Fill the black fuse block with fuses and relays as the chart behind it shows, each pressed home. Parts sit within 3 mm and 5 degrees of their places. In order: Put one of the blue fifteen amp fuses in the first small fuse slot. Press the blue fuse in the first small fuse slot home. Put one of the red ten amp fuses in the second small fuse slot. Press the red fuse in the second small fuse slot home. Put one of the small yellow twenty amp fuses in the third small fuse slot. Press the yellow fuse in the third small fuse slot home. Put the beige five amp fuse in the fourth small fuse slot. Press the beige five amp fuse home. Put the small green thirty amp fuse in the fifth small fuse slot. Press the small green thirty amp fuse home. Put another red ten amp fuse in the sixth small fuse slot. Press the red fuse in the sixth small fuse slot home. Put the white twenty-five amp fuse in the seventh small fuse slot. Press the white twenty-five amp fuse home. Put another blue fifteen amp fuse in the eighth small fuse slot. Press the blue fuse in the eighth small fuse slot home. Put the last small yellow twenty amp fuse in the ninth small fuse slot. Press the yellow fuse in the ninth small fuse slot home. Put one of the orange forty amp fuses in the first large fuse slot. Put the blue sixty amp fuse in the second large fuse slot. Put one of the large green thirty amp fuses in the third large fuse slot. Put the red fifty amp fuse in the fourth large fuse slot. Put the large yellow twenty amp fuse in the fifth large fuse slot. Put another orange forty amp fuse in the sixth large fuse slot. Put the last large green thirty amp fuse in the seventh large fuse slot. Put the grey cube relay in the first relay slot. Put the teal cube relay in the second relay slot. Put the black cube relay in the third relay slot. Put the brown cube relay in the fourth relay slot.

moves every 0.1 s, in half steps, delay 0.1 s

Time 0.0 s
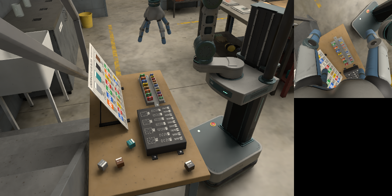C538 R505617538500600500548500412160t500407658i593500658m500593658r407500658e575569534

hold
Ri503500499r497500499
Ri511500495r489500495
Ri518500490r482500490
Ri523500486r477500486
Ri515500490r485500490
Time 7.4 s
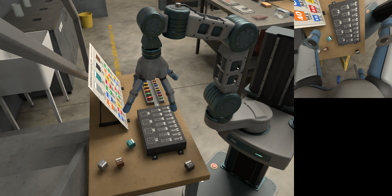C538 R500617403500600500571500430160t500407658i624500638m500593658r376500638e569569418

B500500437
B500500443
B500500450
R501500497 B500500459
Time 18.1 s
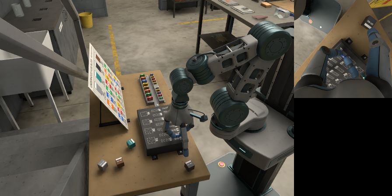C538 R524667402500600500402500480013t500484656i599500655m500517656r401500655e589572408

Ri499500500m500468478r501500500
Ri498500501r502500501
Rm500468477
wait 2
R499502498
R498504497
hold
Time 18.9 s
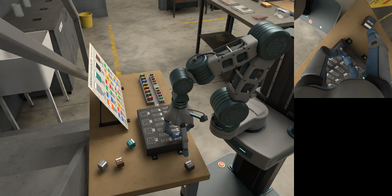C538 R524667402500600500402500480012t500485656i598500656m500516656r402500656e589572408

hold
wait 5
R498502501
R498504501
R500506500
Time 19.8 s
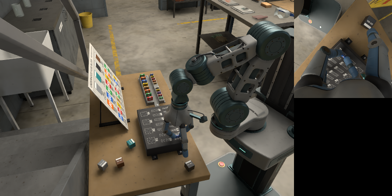C538 R524668401500600500402500480012t500485656i598500656m500516656r402500656e588572408

R500508500
R500510500
R500512500e494498492
R500512500e494498484
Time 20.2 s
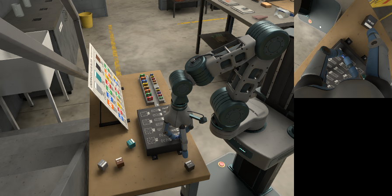C538 R523669401500600500402500480012t500485656i598500656m500516656r402500656e588571408

R502514499e493496486
R500516500e492496488
hold
Rt500521487m500469479
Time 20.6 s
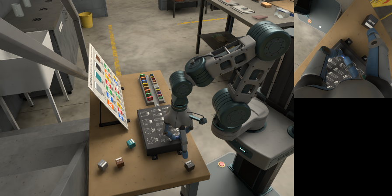C538 R523670401500600500402500480012t500485656i598500656m500516655r402500656e587571405

hold
hold
R500506500t500511495m500483491
R500502500t500500501m500501500e499498491
Rt500498500m500502500e499498488
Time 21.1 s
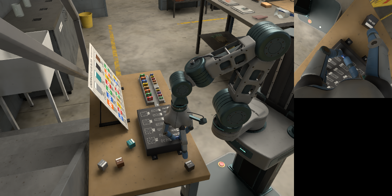C538 R523670401500600500402500480012t500485656i598500656m500516656r402500656e587571405

R500502500
R500500500e501498490
R500496500e500498486
R499486498e506500484
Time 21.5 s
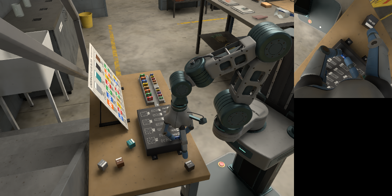C538 R524670402500600500402500480017t500483656i598500656m500519656r402500656e587571403

R500478500e510500486
R500484500e508500490
Rt500498501i511500494m500501501r489500494
Rt500497501i516500490m500502501r484500490
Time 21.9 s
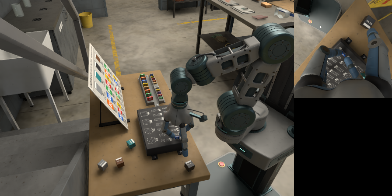C538 R524667401500600500402500479017t500483656i598500656m500519656r402500656e589571400

Rt500496501i517500489r483500489
R500498500t500502501i519500486m500498501r481500486
R500494500
R498490501m500497501
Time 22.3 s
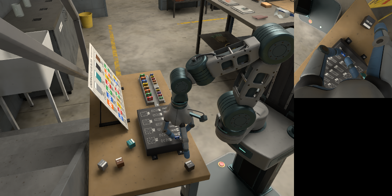C538 R523667401500600500402500480021t500480657i615500645m500520657r384500645e589571400

R497492499t500504500m500496500
Rt500504500m500495500
R500502500t500505498i499500501m500491496r501500501
R501504502t500502500i500500499m500497500r500500499
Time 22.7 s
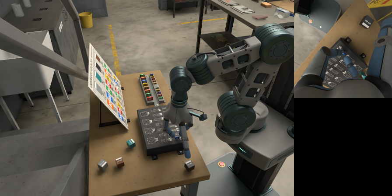C538 R523665401500600500402500480011t500485657i624500638m500516657r376500638e589571400

R500510500t500506497i498500502m500491495r502500502
R500514500t500498501i501500499m500503502r499500499
R500516500t500504498i498500502m500494497r502500502e491496489
R500516500t500505498i494500505m500493497r506500505e491496487
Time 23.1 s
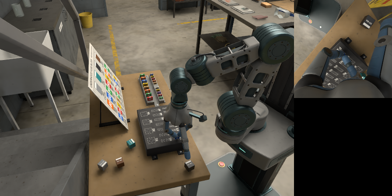C538 R523667401500600500402500480001t500489656i623500639m500509655r377500639e588571400

R502514499m500493496
Ri493500505r507500505
Ri493500505m500496498r507500505
Ri493500505m500497499r507500505
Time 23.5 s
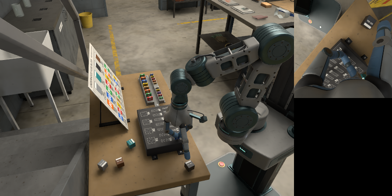C538 R524668401500600500402500480000t500491655i618500644m500506653r382500644e588570398

R498508501t500503499i494500504r506500504
R497492509t500499500i500500501m500502501r500500501
R494476523t500492501i508500494m500510503r492500494e503500491
R489470556t500488502i512500491m500515504r488500491e496500493
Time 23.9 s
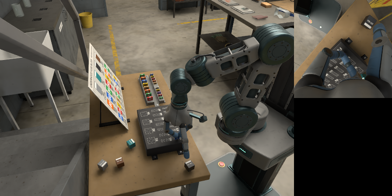C538 R524668402500600500402500479000t500491655i611500648m500506653r389500648e588570398

R485476582497500499500t500489502m500514503
R482490599i506500494r494500494
R483498603
R483500603499502498500
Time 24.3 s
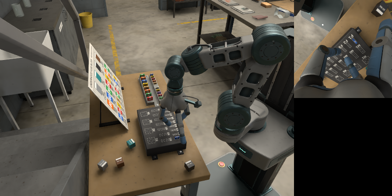C538 R520662418500600499402500479023t500478657i622500640m500521657r378500640e584570399

R483500603497502499500
R481500604
R482500602500500500500
R482500602500500500500
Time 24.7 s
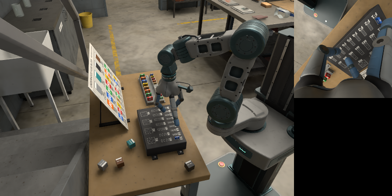C538 R517662440501600497402500480025t500478657i624500638m500522657r376500638e573570408

R483500603498500501500
R484500602498500501500
R483502600
R482508602499500498500
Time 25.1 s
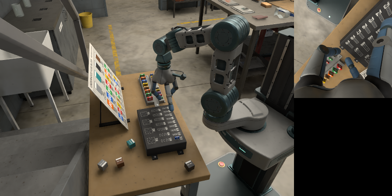C538 R513662462501600495402500480025t500478657i624500638m500522657r376500638e562569422

R484518595
R488536571
R492548542
R497544517
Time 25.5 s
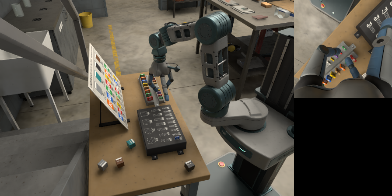C538 R510667482502600493402501480025t500478657i624500638m500522657r376500638e553572438

R499536506501500502500
R502528499
R501524497
R499514498
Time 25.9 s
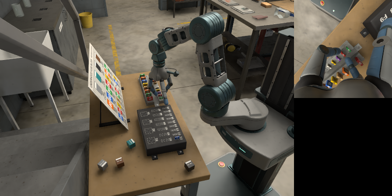C538 R509675484502600494402500480025t500478657i624500638m500522657r376500638e550573442

hold
hold
R502500499
hold
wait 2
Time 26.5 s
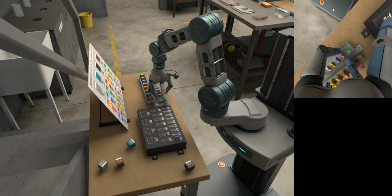C538 R510677484501600494402500480025t500478657i624500638m500522657r376500638e550573443

Rt500505500m500496500
hold
Rt500505500m500496500
Rt500502499m500498499
Rt500505498i498500501m500492497r502500501
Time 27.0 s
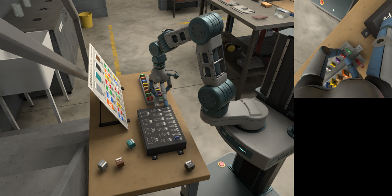C538 R509677484501600494402500480017t500482658i624500638m500519657r376500638e550573443

Rt500508496i495500505m500487494r505500505
Rt500509496i493500506m500485493r507500506
hold
Rt500509495i493500506r507500505
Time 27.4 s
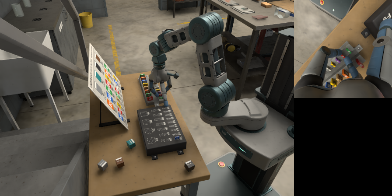C538 R509676484501600494402500480014t500484657i622500640m500517657r379500641e550573442

Rr507500505
Rr507500505
Rt500508496i492500506r507500505
hold
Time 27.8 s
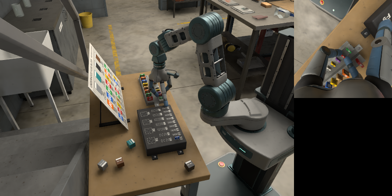C538 R509676484501600494402500480013t500484656i620500642m500517657r381500642e550573442

R500496500
R500480500r507500505
R501462490i493500505m500486493r507500505
R504446473i493500505r507500505
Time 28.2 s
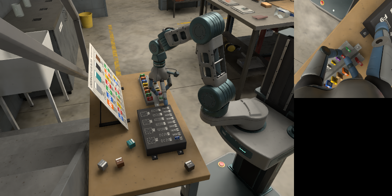C538 R510673484502600494402500480013t500484656i614500646m500517657r387500646e550573442

R509450448i493500505r507500505
R514470421i493500505r507500504
R516488402i493500504r507500504
R517496397r508500504
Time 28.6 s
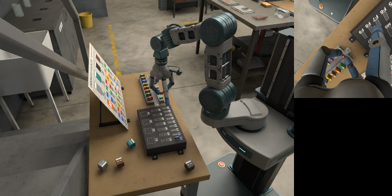C538 R511665473501600494402500480013t500484656i608500651m500517657r393500651e557570431

R517498397
R519500396i496500502r505500503
R517500397i496500502
R517500397
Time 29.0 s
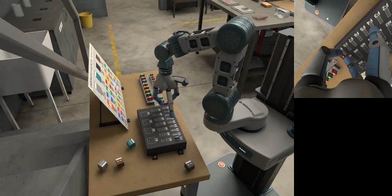C538 R515665448501600495402500480013t500484656i602500654m500517657r401500655e567569415

R518500398i497500501
R518500398e544502451
R518500398
R517500400
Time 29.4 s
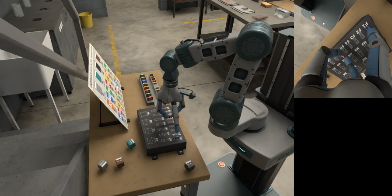C538 R519665429501600495402500480013t500484656i598500655m500517657r402500656e577570404

R514504413
R510508436
R507512459
R502514482
